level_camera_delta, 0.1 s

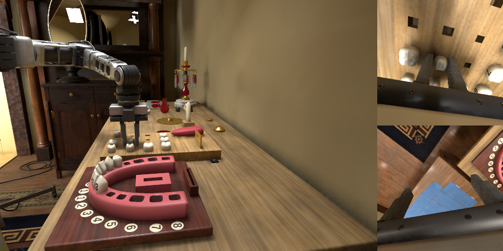R -328 11 202, 0 100 0, 46 0 89, 110. L -182 252 723, 0 100 1, 98 0 18, 27. Base. Camera 298, 0 26 97, 100 -1 0

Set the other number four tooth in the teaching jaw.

L500500500500500500473
